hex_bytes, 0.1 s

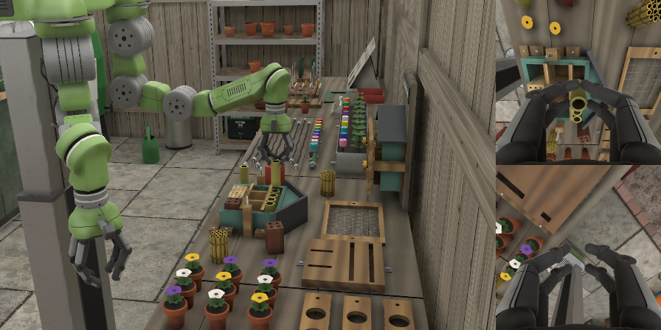R -295 563 929, 1 100 1, -83 1 -56, 20, tips 19 -18 147, 18 18 147, -18 18 146, -18 -18 147. L 71 595 1629, 0 100 -2, 98 -1 -19, 0, tips 18 10 143, 18 -6 141, -18 -19 146, -18 21 146. Base. Camera 771, -1 35 94, 100 3 0

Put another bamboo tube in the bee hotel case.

800800800800800800D738008008008008008008008008008008008007FE7FB838800800800FFF800800800800800800800800800800800800800800800
